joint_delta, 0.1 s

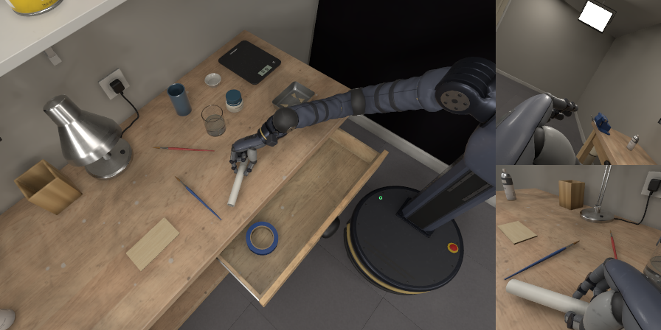R joints -6 43 31 101 32 -62 58, 498 -593 196, 51 20 -84, 46 -88 7, 9, tips 15 29 124, 15 61 126, 6 45 63, -10 43 56, -22 42 51. L joints 32 22 -13 125 33 -57 77, 572 91 473, 42 -88 -24, -89 -35 -29, 96, tips 15 12 123, 21 -106 124, 4 -106 125, -13 -107 122, -28 -104 102. Torso joints 698. Camera 759 -241 1029, -31 -37 -88, -68 73 -7

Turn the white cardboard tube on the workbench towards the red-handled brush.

R501508488477539528458491t501512497i501489497m500500500r500500500l501499500
